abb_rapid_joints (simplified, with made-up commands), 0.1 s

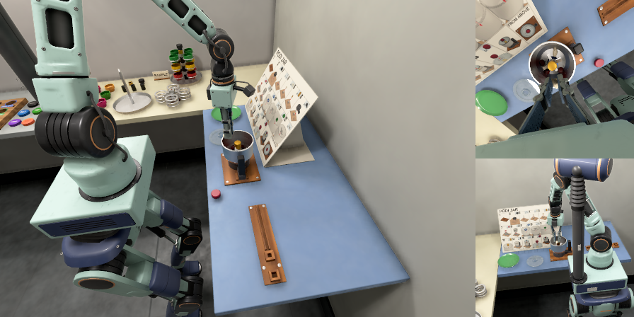R joints -76 24 -50 126 29 41 24, 349 203 959, 0 0 -100, -29 -96 0, 14. Torso joints 386. Base. Camera 320 -415 1435, 6 71 -70, 99 -14 -5
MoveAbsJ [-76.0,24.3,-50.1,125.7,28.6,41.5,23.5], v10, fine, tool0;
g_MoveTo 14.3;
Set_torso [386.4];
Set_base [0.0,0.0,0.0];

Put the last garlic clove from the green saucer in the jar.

MoveAbsJ [-75.1,25.1,-49.3,125.7,29.3,40.9,22.6], v40, fine, tool0;
g_MoveTo 12.9;
Set_base [-0.1,0.0,0.0];
